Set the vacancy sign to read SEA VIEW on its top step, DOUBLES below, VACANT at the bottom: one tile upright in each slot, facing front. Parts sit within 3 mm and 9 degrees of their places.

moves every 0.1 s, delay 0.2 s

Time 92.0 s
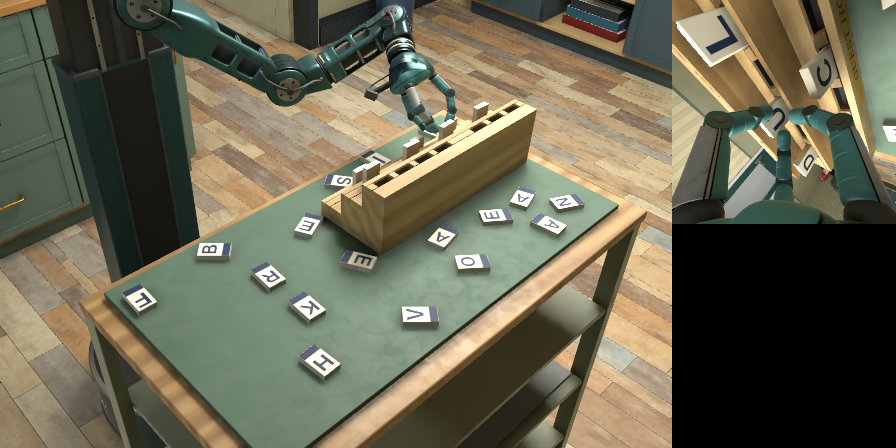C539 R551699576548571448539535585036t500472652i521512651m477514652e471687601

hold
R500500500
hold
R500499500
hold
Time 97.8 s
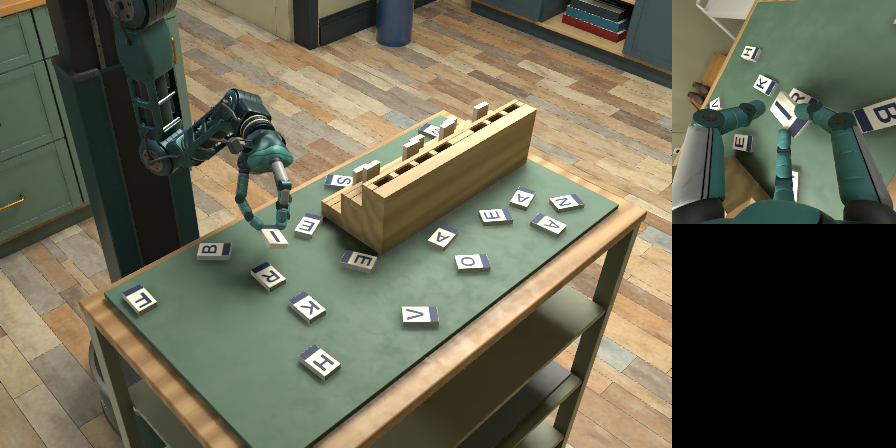C539 R469704499513566426452570553038t500466652i520512654m478512655e408718580

R479508447500506486500
R479511447501507485500
R480518451503506486500
R484525459504504489500
R491528476502502493500
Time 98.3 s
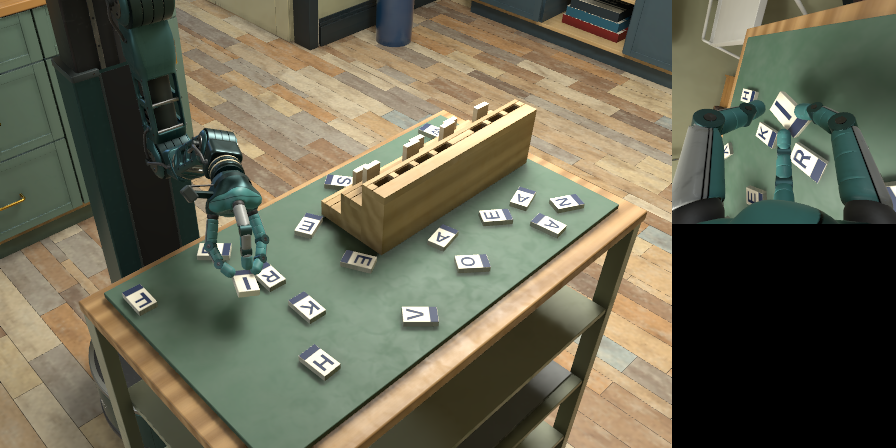C539 R458709472520564426476577559038t500466652i520512654m478512655e412717575

R497526491501501497500
R500517500
hold
R501502500
hold
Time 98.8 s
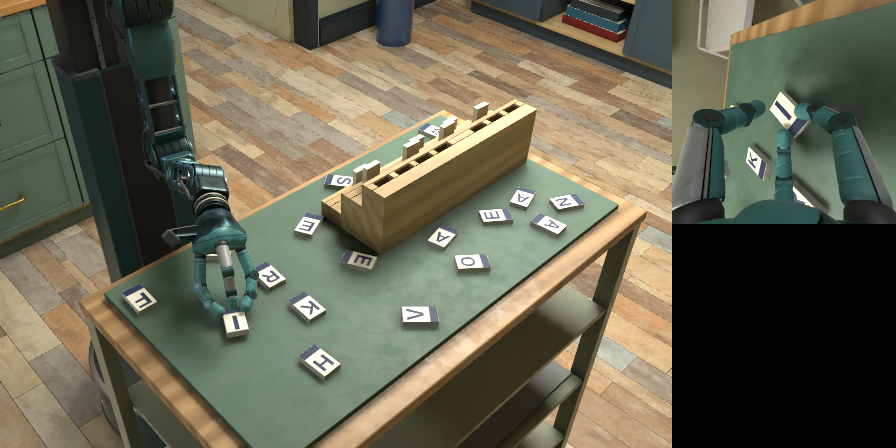C539 R456719466522564427481577562038t500466652i520512654m478512655e411717575

Ri506504500m495503500
Ri509505500m492504500
Ri508505499m491505500
Ri506503500m495503500
Ri501500499m500500499
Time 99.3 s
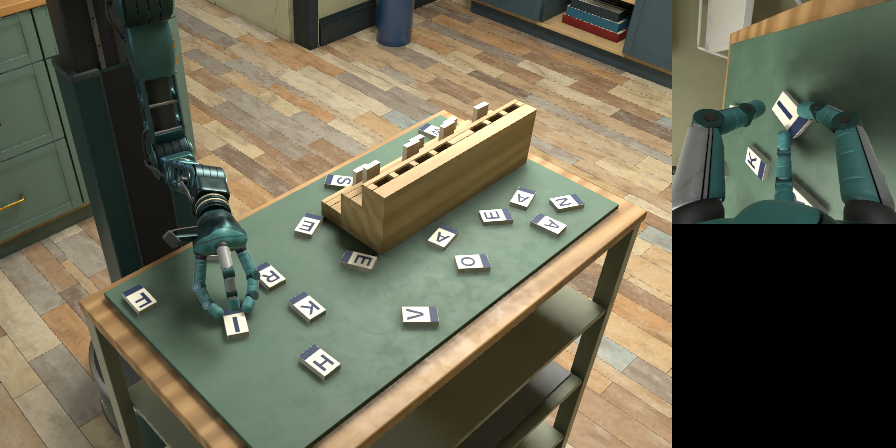C539 R456719466522564427481576562049t500466652i527516654m472516655e411717575

Rm502499498
hold
hold
Ri499500500
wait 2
R500489500i502501500m498501500
R500478499500501499500
R501469495504503496500
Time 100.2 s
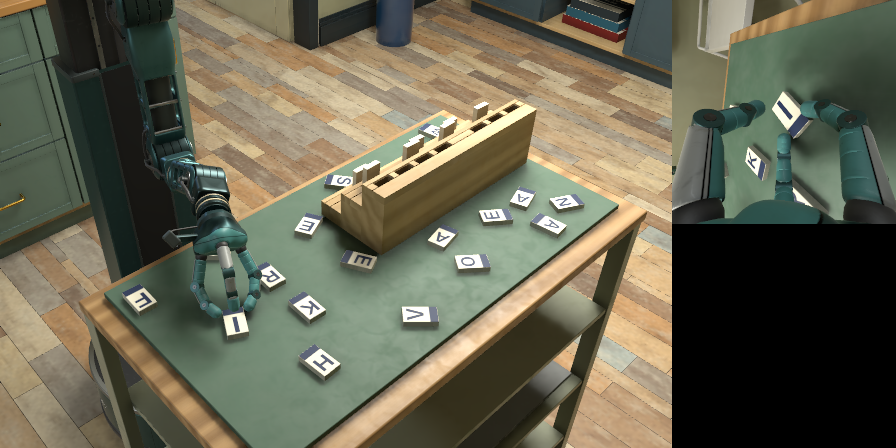C539 R456718466522564427481576562048t500466652i527516653m473516653e411717574

R501468491508506494500
R502473488514509493500
R502482487519511493500
R503489486524513495500
R503495486526514497500
